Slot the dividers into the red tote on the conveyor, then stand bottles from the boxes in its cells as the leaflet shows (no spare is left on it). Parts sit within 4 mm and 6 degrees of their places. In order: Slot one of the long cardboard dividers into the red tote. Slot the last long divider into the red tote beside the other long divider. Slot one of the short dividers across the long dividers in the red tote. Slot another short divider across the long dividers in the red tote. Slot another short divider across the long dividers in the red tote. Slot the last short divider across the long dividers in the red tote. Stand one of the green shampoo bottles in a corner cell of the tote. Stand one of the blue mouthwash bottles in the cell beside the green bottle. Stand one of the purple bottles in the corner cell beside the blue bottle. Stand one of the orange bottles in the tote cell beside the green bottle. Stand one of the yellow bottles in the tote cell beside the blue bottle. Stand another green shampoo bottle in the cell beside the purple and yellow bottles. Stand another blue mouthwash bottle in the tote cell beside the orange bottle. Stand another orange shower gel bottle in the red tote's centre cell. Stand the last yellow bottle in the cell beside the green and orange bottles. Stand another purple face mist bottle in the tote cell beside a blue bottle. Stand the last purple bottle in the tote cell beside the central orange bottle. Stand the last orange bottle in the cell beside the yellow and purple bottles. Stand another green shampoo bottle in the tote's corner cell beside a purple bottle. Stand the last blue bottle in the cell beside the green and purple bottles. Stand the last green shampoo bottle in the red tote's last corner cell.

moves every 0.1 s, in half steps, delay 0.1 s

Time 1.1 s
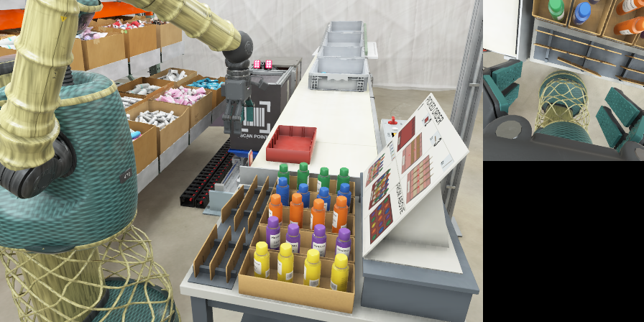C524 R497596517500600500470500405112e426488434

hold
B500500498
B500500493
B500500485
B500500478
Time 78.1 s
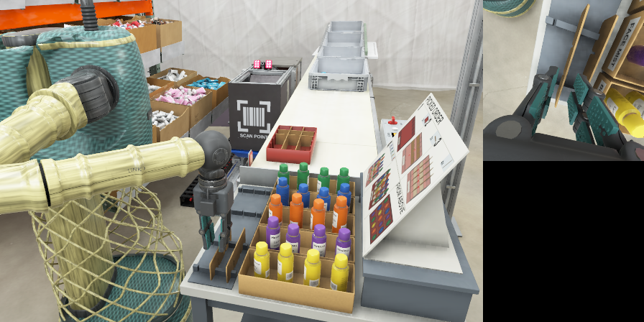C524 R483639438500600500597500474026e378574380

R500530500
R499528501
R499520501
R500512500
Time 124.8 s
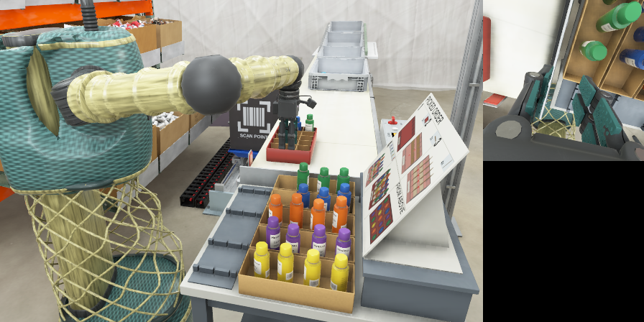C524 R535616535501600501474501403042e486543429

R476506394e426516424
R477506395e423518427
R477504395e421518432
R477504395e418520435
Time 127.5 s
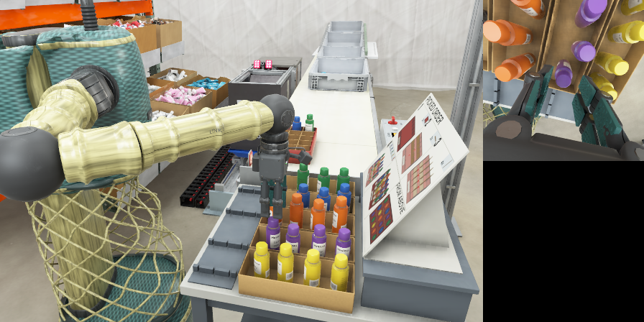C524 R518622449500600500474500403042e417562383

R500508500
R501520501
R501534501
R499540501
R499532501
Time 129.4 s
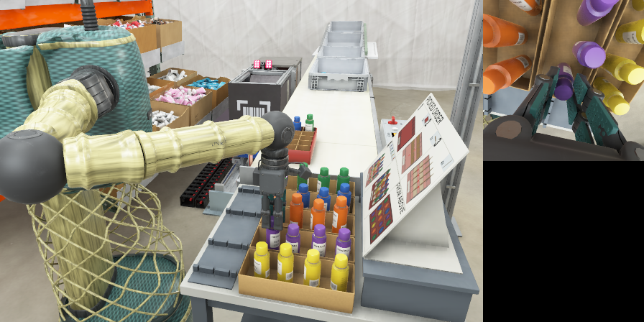C524 R518630449500600500474500403024e417563383

R500412503
R503398511
R504400524
R507412541
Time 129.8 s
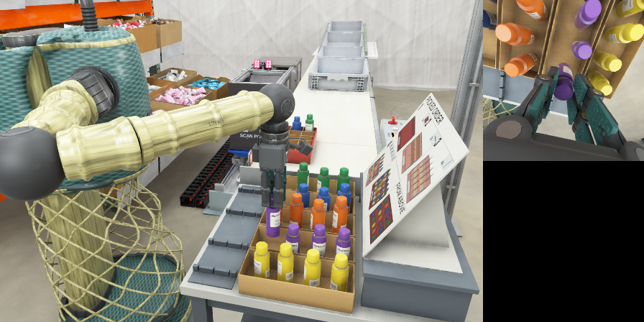C524 R518613449500600500474500403024e417561384

R509430557
R510452575
R513472589e561472521
R516490600e574476528
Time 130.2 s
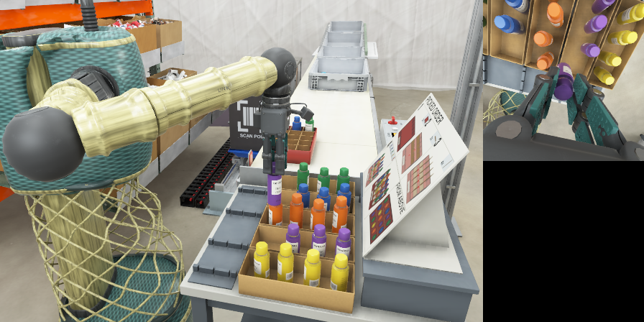C524 R519599458500600500474500404024e426554387

R517504607
R516508609
R516508609
R516506609e581476546
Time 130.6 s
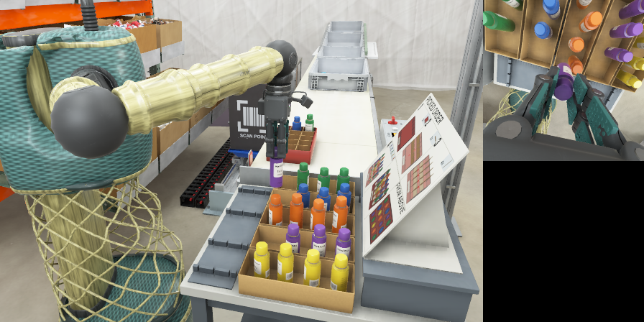C524 R523598483500600499474499404024e442547394

R517508610e584480552
R517508610e582478556
R517506607e579474562
R516506609e579480565
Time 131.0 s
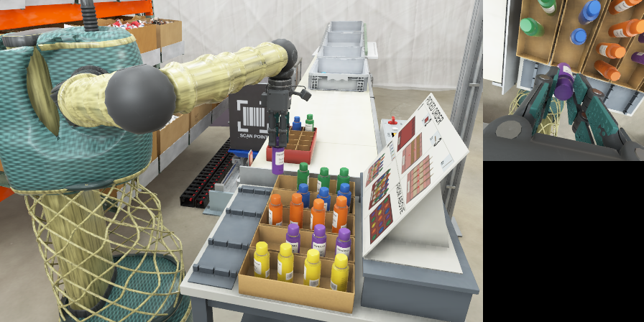C524 R526600507500600499474499403024e461542406

R516508609e578484569
R516510609e577484576
R517508607e572486578
R517506607e570486583
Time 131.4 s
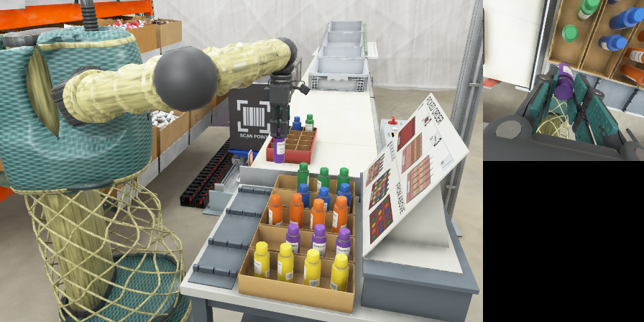C524 R529602530500600499474499403024e478538422

R517508607e565488585
R516510609e563492587
R517508610e560494590
R517508607e555496592
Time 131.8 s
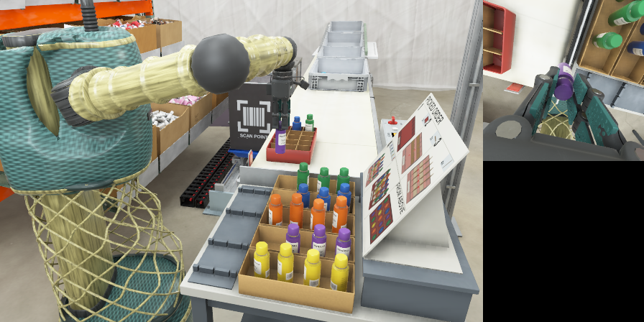C524 R532604554500600499474499403024e492535441

R517506607e550494595
R517508607e546498596
R516508609e543502599
R517508607e539504600
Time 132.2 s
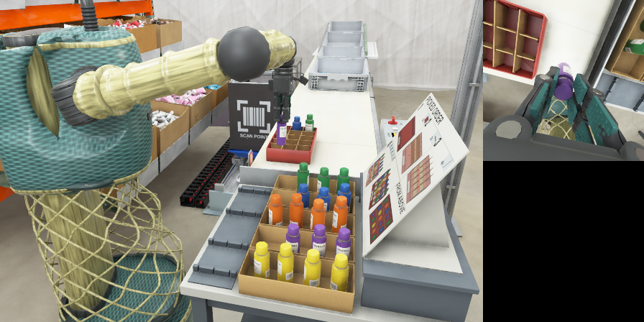C524 R535605577499600499474499403024e503534462

R517508607e533504600
R517508607e529506602
R517508607e524506603
R519508609e522510606
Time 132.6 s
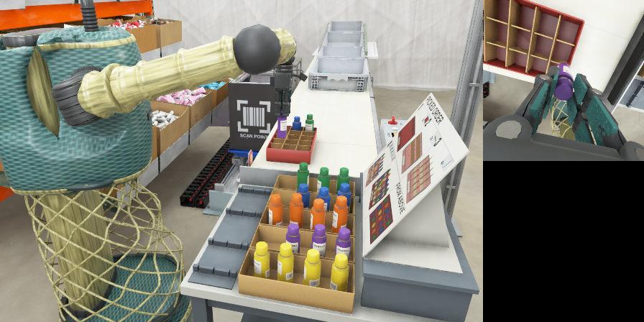C524 R538607601499600499474499403024e510535485

R520508607e516512603
R519508606e512514605
R517508607e506514605
R517508605e502514606
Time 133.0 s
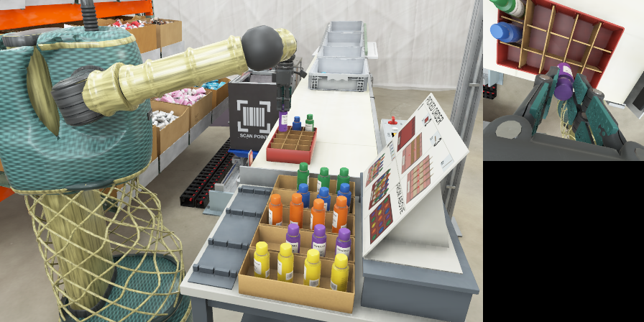C524 R541609624499600499474499403024e514538508

R516510600e498516602
R514510588e495518591
R514510573e492514576
R512510557e493514561
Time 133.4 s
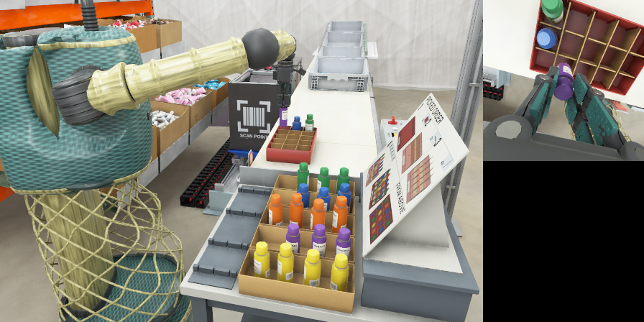C524 R544612646499600499474499403024e513542530

R509510542e494512545
R507510527e497512528
R506508514
R503506506
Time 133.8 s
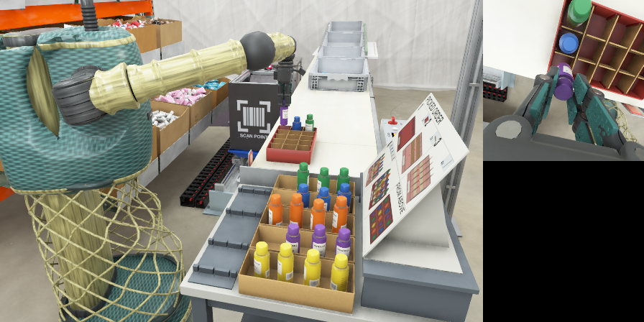C524 R545614656500600500474499403024e511545541

hold
hold
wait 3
R500498497
hold
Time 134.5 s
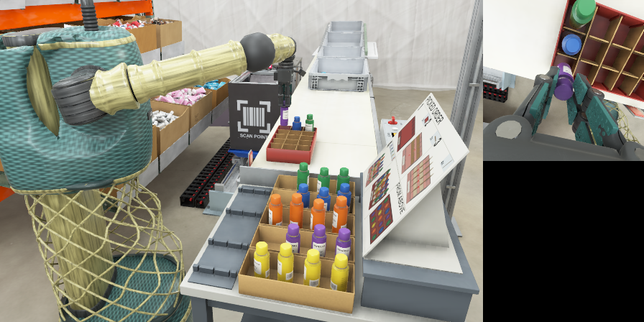C524 R546615657500600500474500403024e511545542

hold
hold
R500512500
R500528500
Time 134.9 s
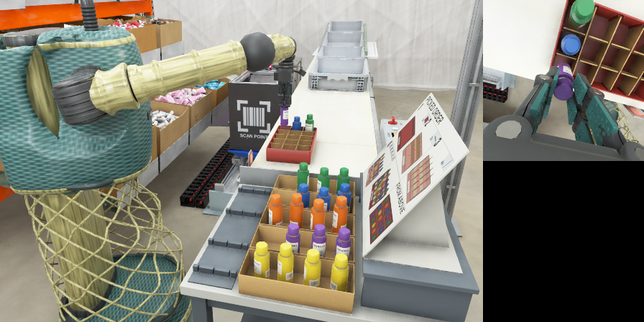C524 R546615656500600500474500403024e511545542

R500546500
R501558499e506534503
R500556500e506538500
R499544499
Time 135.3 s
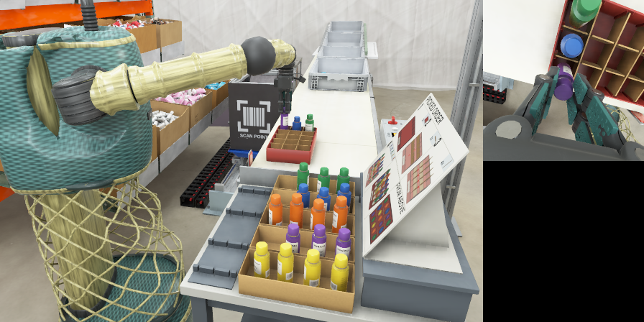C524 R546624656500600500474500403024e512549542

R499526499
R500512500500500500512
R500504500
hold
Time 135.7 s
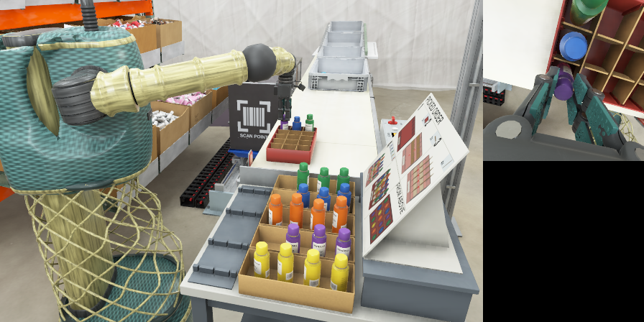C524 R546631656500600500474500403024e512553542

hold
hold
hold
hold
R500482500
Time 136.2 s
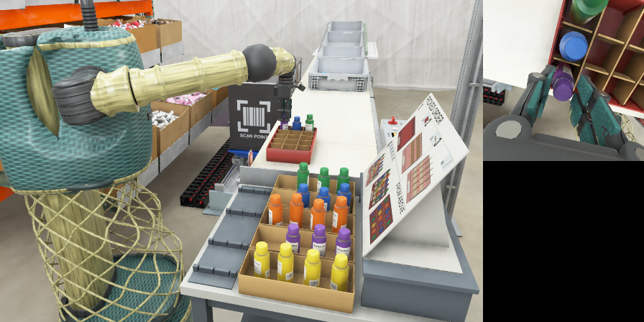C524 R546631656500600500474500403036e512553542

R500464500
R500450497e499478496
R497448492500500500506e499474487
R494452469e503470463
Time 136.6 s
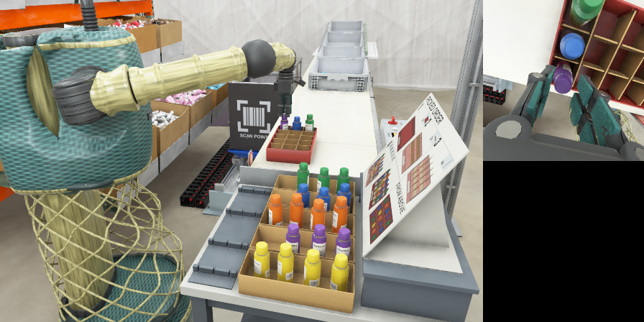C524 R546625656500600500474500403036e512550542

R490460445e507472439
R488470418e510476417
R486478401e507474397
R484484394e504478391
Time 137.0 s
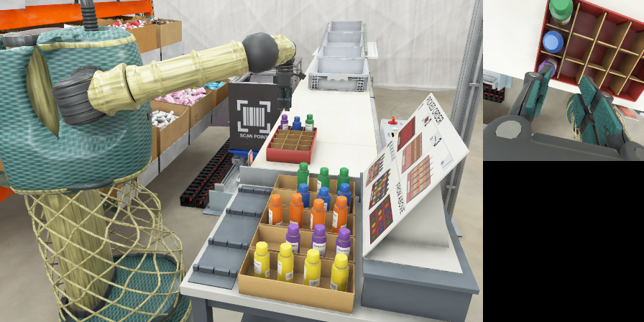C524 R544616645501600500474500403042e513543529

R483488393e500482393
R483492393e494484393
R483494390e491490393
R483496390e487492394
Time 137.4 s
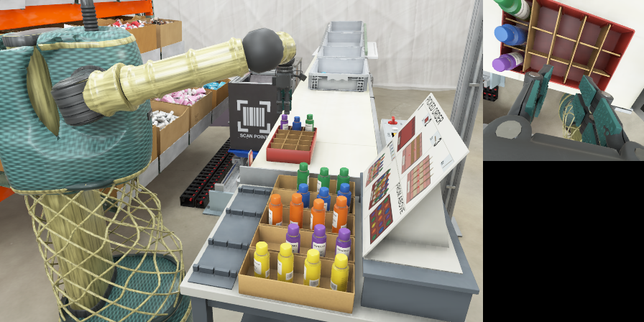C524 R541613622501600501474501403042e514539505

R484498391e481490397
R481502391e477496395
R481500391e474500398
R484500391e470500400
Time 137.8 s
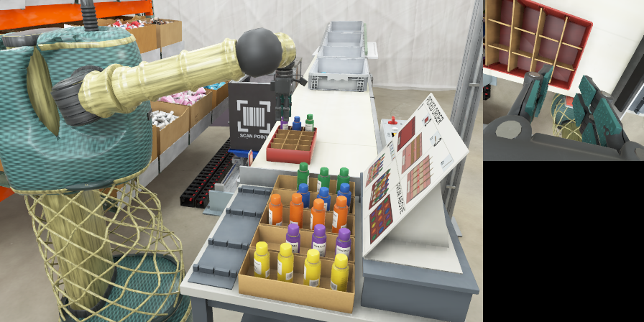C524 R538613598501600501474501403042e510537482

R484502391e464500400
R484504391e460502401
R483504390e456504403
R483504390e452508404
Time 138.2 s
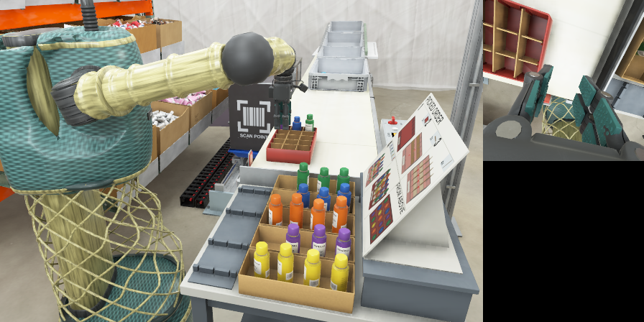C524 R535613575501600501474501403042e503537460

R483504393e447510405
R483504393e443510410
R483504393e439510411
R484504391e435512413
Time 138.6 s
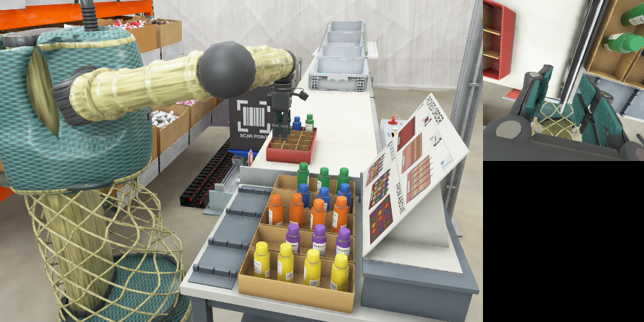C524 R532614551500600501474501403042e492539438

R484504391e432512418
R484504394e429516421
R483504395e425520422
R483504393e422520428
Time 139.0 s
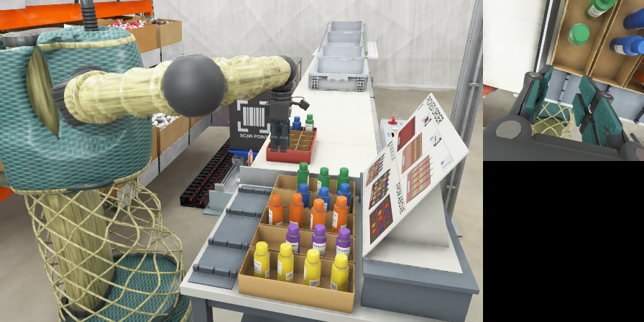C524 R529614530500600501474501403042e477542419

R483506393e419522431
R484506394e418524435
R484506394e418520444
R484504397e418524447
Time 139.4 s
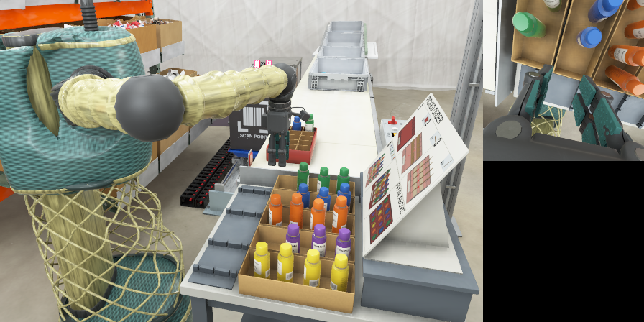C524 R526615507500600501474501403042e459547404

R483506401e423528455
R486508412
R488508426
R491506443
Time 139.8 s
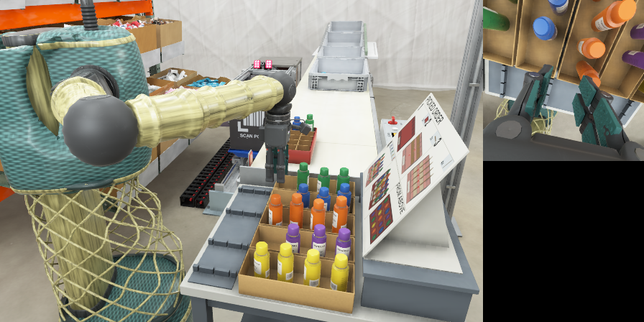C524 R523617482500600501474501403042e442553393

R494506458
R497504472
R497506483
hold
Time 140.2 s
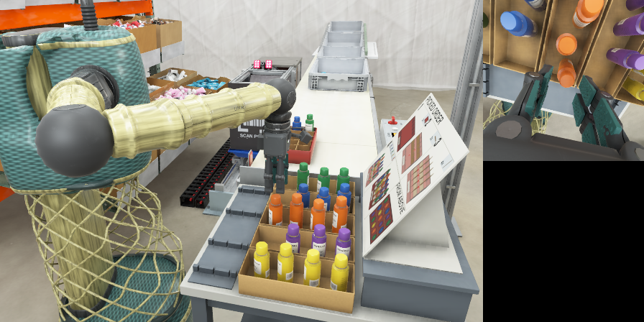C524 R521619472500600500474500403042e434555389

R499500499
hold
hold
hold
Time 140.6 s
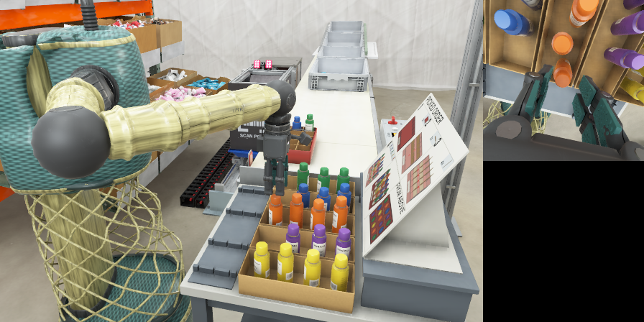C524 R521619471500600500474500403042e433555389

hold
R500500503
R500500506
hold
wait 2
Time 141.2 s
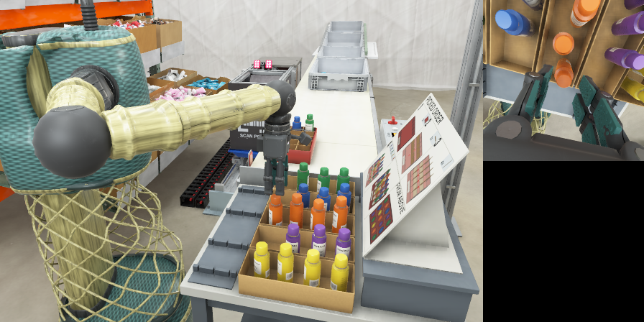C524 R521619471500600500474500403042e434555389

R500508500
R500520500
R500534500
R499540501e503516500
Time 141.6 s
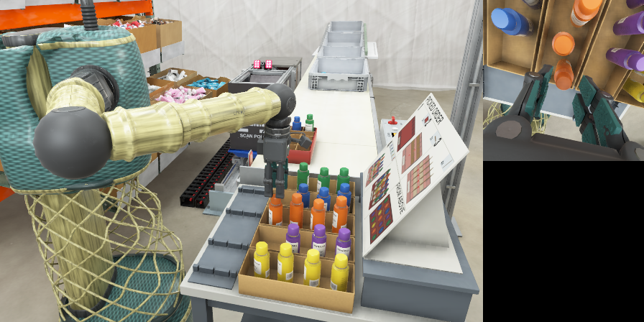C524 R521622471500600500474500403042e434556389

R499532501
R499520501
hold
hold
